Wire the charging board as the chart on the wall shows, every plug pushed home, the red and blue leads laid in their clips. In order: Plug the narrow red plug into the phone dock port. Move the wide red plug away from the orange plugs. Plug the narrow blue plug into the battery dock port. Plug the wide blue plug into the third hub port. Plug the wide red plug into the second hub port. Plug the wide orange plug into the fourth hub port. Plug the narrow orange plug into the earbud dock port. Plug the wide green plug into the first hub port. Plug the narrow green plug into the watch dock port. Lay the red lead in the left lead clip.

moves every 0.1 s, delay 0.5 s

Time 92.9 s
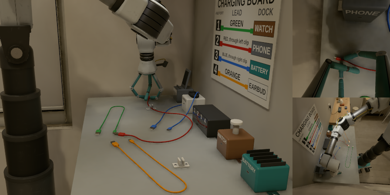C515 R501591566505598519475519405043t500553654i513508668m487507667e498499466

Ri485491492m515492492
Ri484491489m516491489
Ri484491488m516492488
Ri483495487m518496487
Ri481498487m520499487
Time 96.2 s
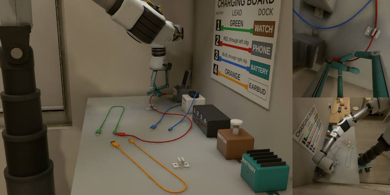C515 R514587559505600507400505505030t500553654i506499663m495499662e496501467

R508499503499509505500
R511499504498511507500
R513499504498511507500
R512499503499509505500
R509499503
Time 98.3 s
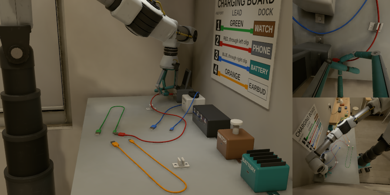C515 R521587561494600502403494524030t500553654i505499663m495499662e494497478

R500499500
R498498499
R496498499
R495499498
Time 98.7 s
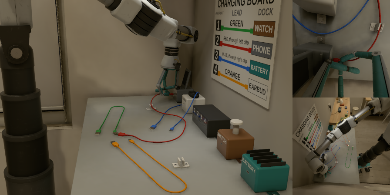C515 R522587561494600502403494524030t500553654i506501663m496501663e494497478

hold
hold
hold
hold
R499498501498501499500
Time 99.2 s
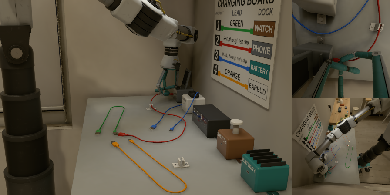C515 R522587561495600502403494524029t500553654i506500663m496500663e494497478

R500498501496502497500
R500498502496502497500
hold
hold
R500499500
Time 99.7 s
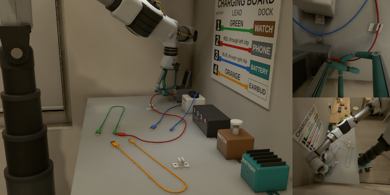C515 R521587561495600502403494524029t500553654i506500663m496500663e494497477

R501499500
R502499501
R503499501
R503499501
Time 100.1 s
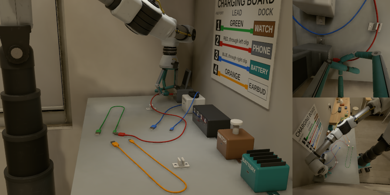C515 R521587561497600498404498526029t500553654i506500663m496500663e493496480

hold
R502498500
hold
hold
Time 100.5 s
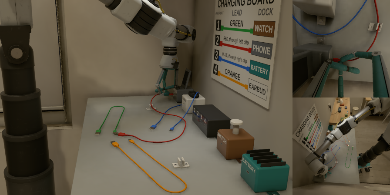C515 R522587561497600498404498526030t500553654i506501663m496500663e493496480

R502499500500498499500
R502499500500495498500
R503499500499493498500
R503498500499493498500
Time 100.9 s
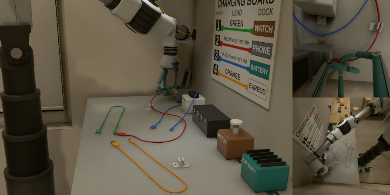C515 R522587561497600498404498526030t500553654i507501663m496501663e493495481

R503498501499493498500
R503498501500493498500
R503498501500493498500
R504498501500493498500
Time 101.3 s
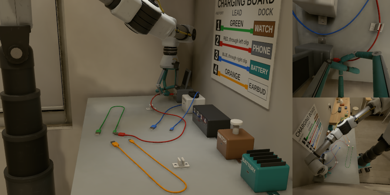C515 R522587561498600498403499524030t500553654i507501663m496501663e493496480

R504498501499493497500
R504498501499493498500
hold
hold
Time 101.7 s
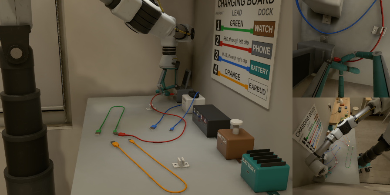C515 R523587561501600497401501516030t500553654i507502664m496502663e493495480

R503499500500499500500
hold
hold
hold
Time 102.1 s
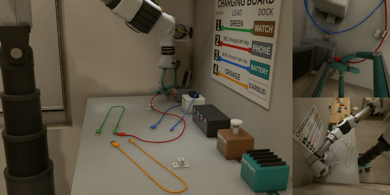C515 R523587561504600497400505508031t500553654i507503664m496502663e494495480

R504499500500498500500
R505499500500497500500
R507498501500495500500
R507498501500495500500
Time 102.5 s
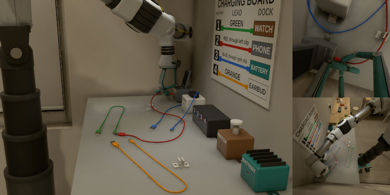C515 R523587561505600497400505506031t500553654i507503664m496503663e494495480

R508498501500495500500
R508498500500495500500
R509498500500495500500
R509498500500495501500
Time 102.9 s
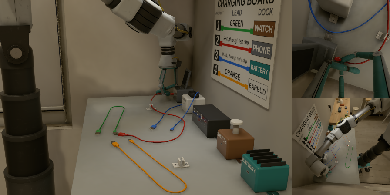C515 R524587561505600497400505503031t500553654i507503664m496503663e494495480

hold
hold
R507498499m520492487
Rt500501500
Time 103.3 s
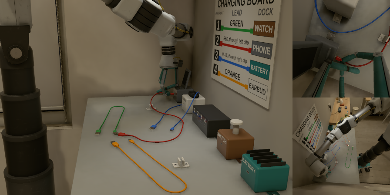C515 R525587562506600498400505497033t500553654i507505664m495505664e494494480

R506498499499500500500
hold
Rt500499500
R506499498
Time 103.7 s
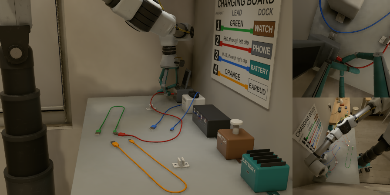C515 R525587562505600498400505493034t500553654i506506665m494506664e494494480

R506499497
R507499496
R507499495
R508499495
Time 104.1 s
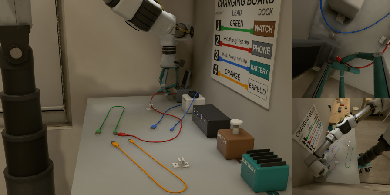C515 R525587562505600498400505493034t500554654i506506665m494505664e494494481

R508500496
R508500497
R509500497
R510500497t500500501
hold
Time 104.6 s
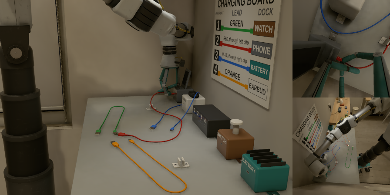C515 R526587562505600498400505493033t500553654i506505665m494505664e494494480

Rt500499502
Rt500498503
hold
Rt500497502
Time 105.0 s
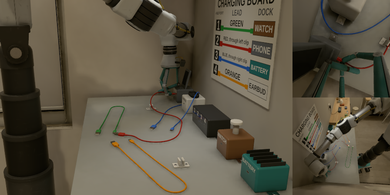C515 R526587561506600498400505493034t500554653i506506665m495506664e494494480

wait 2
R509500498t500500499i487494493m513494493
R510500498
hold
R508500498
R502501498
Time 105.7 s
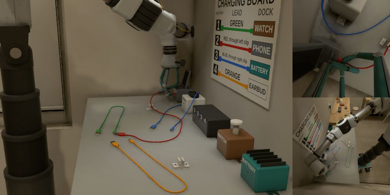C515 R526586561506600498400506493034t500553655i506506665m495507665e494494480

R497501497i492495495m508495495
R496501497
hold
hold
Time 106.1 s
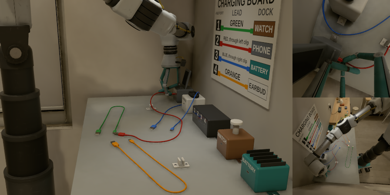C515 R527586561506600498400506493037t500554653i507508666m495509666e494493480

Ri492499496
Ri495500498m505499498
Ri503502502m497502502
hold
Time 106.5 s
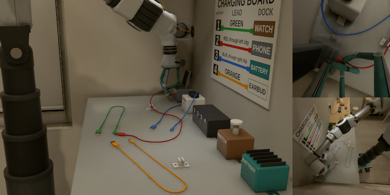C515 R526586561506600498400506493034t500553654i507506666m495507666e495494480

Ri503502502m497502502
Ri503502502m497502502
Ri504502502m497502502
Rm497502502
